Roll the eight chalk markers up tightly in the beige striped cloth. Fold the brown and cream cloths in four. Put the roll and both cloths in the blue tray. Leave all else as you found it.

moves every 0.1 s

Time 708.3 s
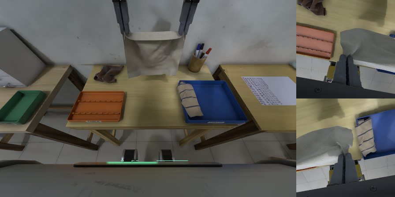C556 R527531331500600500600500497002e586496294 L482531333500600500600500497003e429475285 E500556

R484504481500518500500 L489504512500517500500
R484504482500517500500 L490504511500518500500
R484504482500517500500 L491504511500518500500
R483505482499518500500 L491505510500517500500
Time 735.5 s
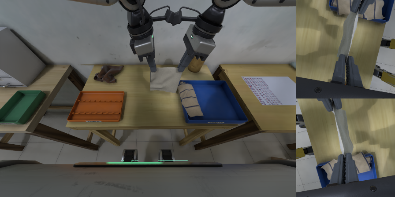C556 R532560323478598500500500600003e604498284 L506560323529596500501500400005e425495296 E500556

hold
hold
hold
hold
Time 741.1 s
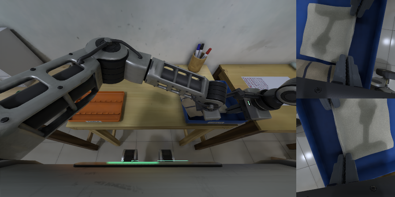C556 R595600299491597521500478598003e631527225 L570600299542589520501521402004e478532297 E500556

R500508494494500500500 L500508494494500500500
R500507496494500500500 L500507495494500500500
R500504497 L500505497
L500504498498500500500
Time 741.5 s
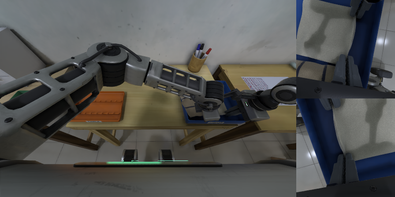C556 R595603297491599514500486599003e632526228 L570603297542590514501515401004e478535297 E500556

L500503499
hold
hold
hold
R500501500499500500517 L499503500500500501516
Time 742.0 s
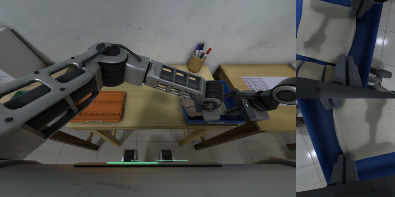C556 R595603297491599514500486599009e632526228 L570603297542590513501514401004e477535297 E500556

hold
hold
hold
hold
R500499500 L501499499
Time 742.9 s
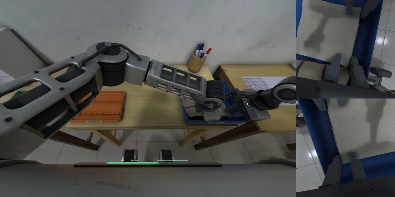C556 R595602297491599513500486599020e632526228 L570602297542590513501514401020e477534297 E500556

R500495498499500500500 L500495498
R500493498 L500493499499500500500
R500491498498500500500 L500491498498500500500
R500490498 L500490498
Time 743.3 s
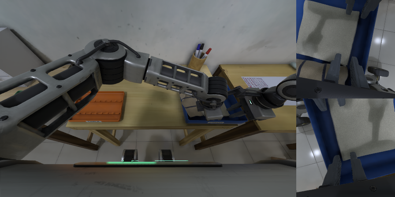C556 R595599296491599512500488599020e632527227 L570599296542590511501512401020e477533297 E500556

R500488499498500500500 L499488499498501500500
R500486501 L498485500
R500483502498500500500 L497483502498500500500
R500479503 L495480503
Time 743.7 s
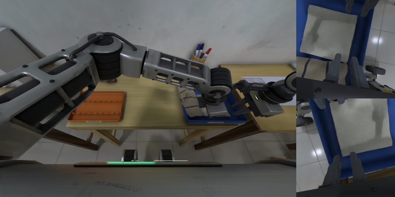C556 R595593296491599509500490600020e632526227 L569593296542590509501509400020e475530298 E500556

R500475504498500500500 L493475504499500500500
R499472505 L491472505498500500500
R500472506498500500500 L490472506
R500482504 L494482504
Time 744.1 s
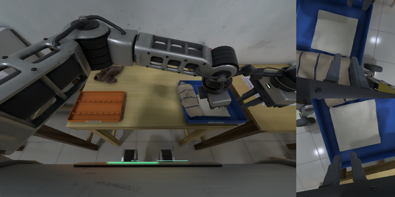C556 R595580298491599507500493600020e632525229 L565580298542590507501507400020e471525301 E500556

hold
L500500500
hold
L497499501500500500512
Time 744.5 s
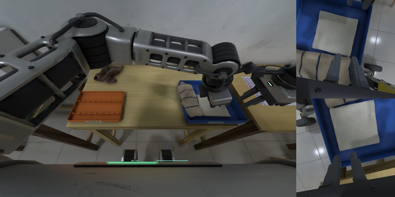C556 R595580298491599507500493600020e632525230 L565580298542591507501507400020e470524301 E500556

L482494507500502503500
L465487514499504506500
L456484517499505508500
L455485517499505508500
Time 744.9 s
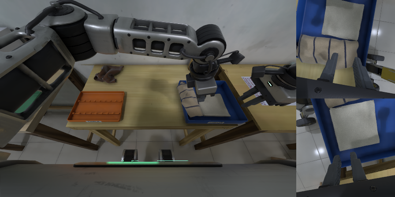C556 R595580298491599507500493600020e632525230 L550575304534594504495506400032e461520303 E500556

L456487517500506508500
L456489518500506508500
L456492519499506508500
L456495519499505508500
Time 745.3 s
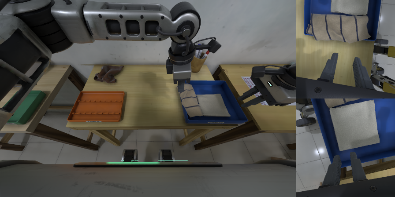C556 R595580298491599507500493600020e632525230 L531570312524597501485504401032e448516304 E500556

L455498519500505508500
L455499519500505507500
L454500520500505506500
L453501521501504506500
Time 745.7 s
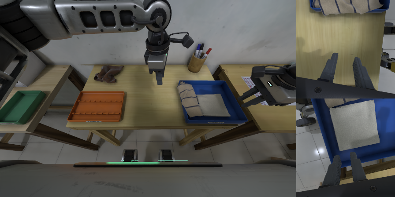C556 R595580298491599507500493600020e632525230 L511570320515599500478503403032e435515304 E500556

L454501521501504506500
L454500521500505506500
L455500522500505506500
L457500522501504506500
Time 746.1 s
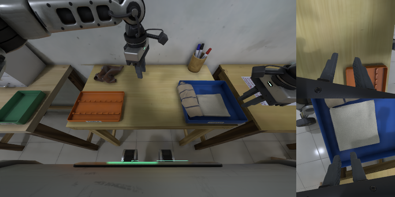C556 R595580298491599507500493600020e632525230 L492570329506600500471501404032e423515301 E500556

L459500522501504506500
L461500523501505506500
L463501524500506504500
L465503524500507502500
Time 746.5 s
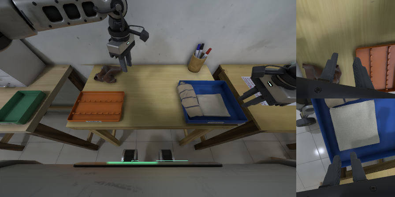C556 R595580298491599507500493600020e632525230 L475570339500600500463500407032e416515298 E500556

L467505524500507500500
L469506525500508500500
L471507526501508500500
L474507525501507500500
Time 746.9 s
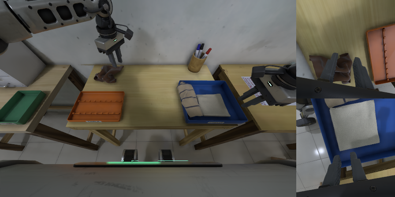C556 R595580298491599507500493600020e632525230 L462573349500600500453500412032e413517297 E500556

L484505516500504500500
hold
L500500500
hold
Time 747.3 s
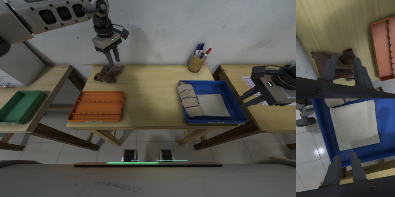C556 R595580298491599507500493600020e632525230 L459574352500600500451500413032e413518297 E500556

L500501502501500500500
L500506510505498500500
L500511518509496499500e499500499
L499514522512494499500e499503500
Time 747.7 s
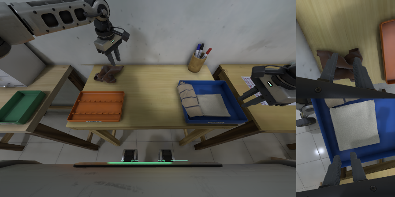C556 R595580298491599507500493600020e632525230 L459577357500600509454508411032e413518297 E500556

L498514523512494499500
L499515523512494499500
L499515524512494499500
L499515523512494499500
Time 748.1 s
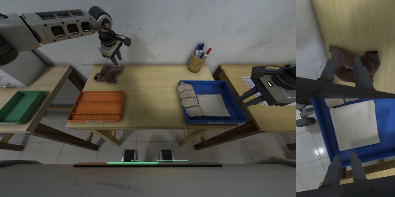C556 R595580298491599507500493600020e632525230 L458584367500597526463524410032e413521297 E500556

L498513522511495499500
L499508513507497499500
hold
L501499501
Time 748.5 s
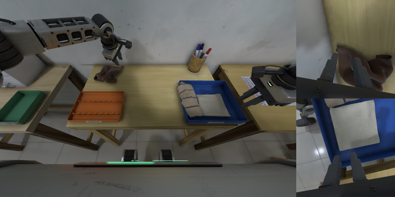C556 R595580298491599507500493600020e632525230 L458587372500594534467532411032e414524297 E500556

hold
L500500500
L499500500500501500510
L499503502501507503500
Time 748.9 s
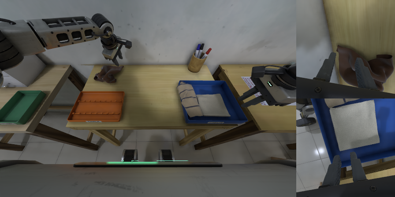C556 R595580298491599507500493600020e632525230 L458586372500594534466532412040e414524297 E500556

L499505504501513505500
L499506505501516506500
L499506505501516506500
L499507504501516506500
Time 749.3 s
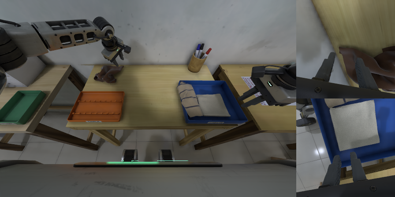C556 R595580298491599507500493600020e632525230 L457589374500593536443529423042e415525298 E500556

L499507505501516506500
L498507505501516507500
L499507505501517507500
L499507505500517506500
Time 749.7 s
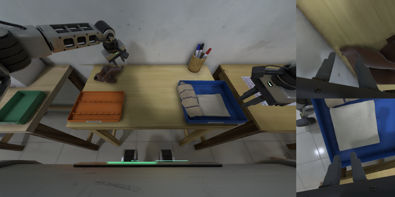C556 R595580298491599507500493600020e632525230 L457592376499593537425524438042e416526298 E500556

L499507505500516506500
L499507504501516506500
L499508504501516506500
L499508505501516506500
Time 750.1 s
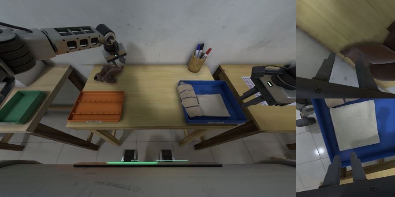C556 R595580298491599507500493600020e632525230 L456595378500593538409516461042e417528299 E500556

L500508505500516506500
L500508505500516507500
L499508505501515507500
L499508504501515506500
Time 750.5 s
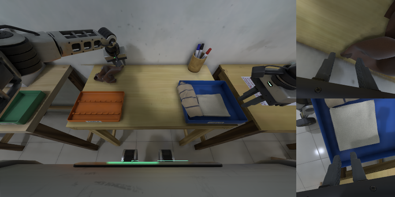C556 R595580298491599507500493600020e632525230 L456599380500592538402507483042e420529300 E500556

L499508504500515506500
L500505503500509504500
L500502501500503501500
hold
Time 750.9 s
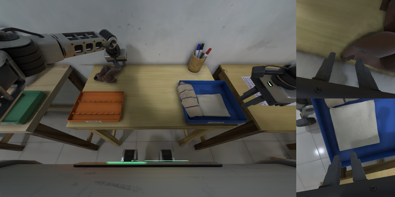C556 R595580298491599507500493600020e632525230 L456601381500593538400502495042e421531300 E500556

hold
L500504502
L500509504
L500510504
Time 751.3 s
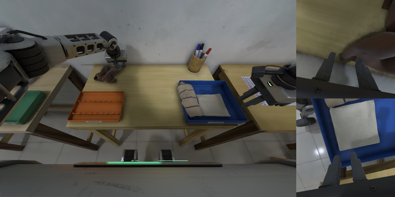C556 R595580298491599507500493600020e632525230 L456603382500593538400503494042e422532300 E500556

L500508503
L500506502
L500505502
L500504501
